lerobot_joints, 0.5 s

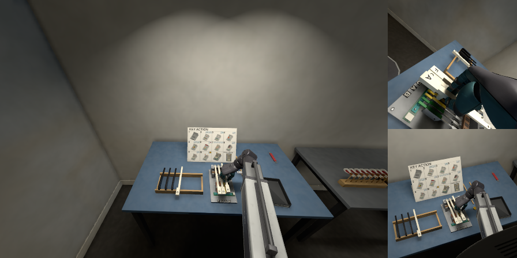R joints 14 84 85 36 -95 -106, 574 -26 115, -1 0 -100, -3 100 0, 8, tips 15 36 122, 24 59 122, 7 59 123, -8 30 73, -16 30 64. Torso joints 693. Base. Camera 43 173 872, 83 2 -56, 3 -100 0
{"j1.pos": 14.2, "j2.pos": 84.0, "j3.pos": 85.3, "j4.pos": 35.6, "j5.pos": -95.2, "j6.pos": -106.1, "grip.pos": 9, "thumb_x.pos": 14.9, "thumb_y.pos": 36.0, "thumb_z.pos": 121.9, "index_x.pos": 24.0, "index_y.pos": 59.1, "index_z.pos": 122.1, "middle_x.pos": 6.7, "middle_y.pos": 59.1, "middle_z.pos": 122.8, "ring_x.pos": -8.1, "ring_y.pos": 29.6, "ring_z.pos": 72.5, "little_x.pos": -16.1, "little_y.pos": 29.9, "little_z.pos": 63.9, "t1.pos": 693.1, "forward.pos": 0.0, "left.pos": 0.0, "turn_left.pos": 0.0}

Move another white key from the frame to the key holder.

{"j1.pos": 14.2, "j2.pos": 85.7, "j3.pos": 83.8, "j4.pos": 35.7, "j5.pos": -96.6, "j6.pos": -105.2, "grip.pos": 0, "thumb_x.pos": 16.9, "thumb_y.pos": 48.5, "thumb_z.pos": 116.6, "index_x.pos": 22.7, "index_y.pos": 52.4, "index_z.pos": 120.3, "middle_x.pos": 6.2, "middle_y.pos": 53.1, "middle_z.pos": 120.4, "ring_x.pos": -8.4, "ring_y.pos": 29.7, "ring_z.pos": 71.6, "little_x.pos": -14.9, "little_y.pos": 30.1, "little_z.pos": 65.2, "t1.pos": 693.1, "forward.pos": 0.1, "left.pos": -0.1, "turn_left.pos": 0.0}
